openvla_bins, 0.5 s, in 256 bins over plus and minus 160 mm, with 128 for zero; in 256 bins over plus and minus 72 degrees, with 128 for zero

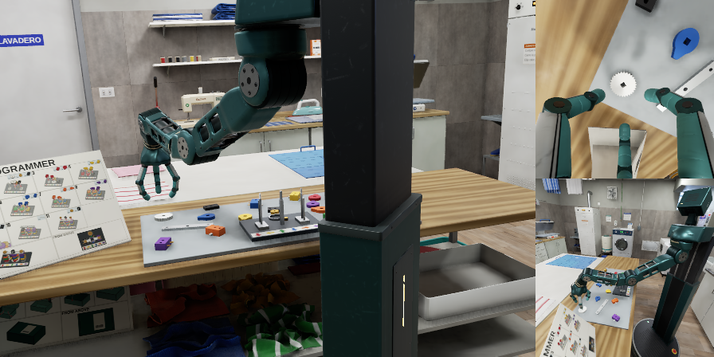R -339 44 1489, 5 97 24, 27 22 -94, 66, tips 0 -41 152, 36 21 153, -36 21 153. Base. Camera 473, -5 -97 -23

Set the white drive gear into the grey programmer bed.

129 151 133 128 128 128 115 128 128 128 128 128 128 128 128 128 128 128 128
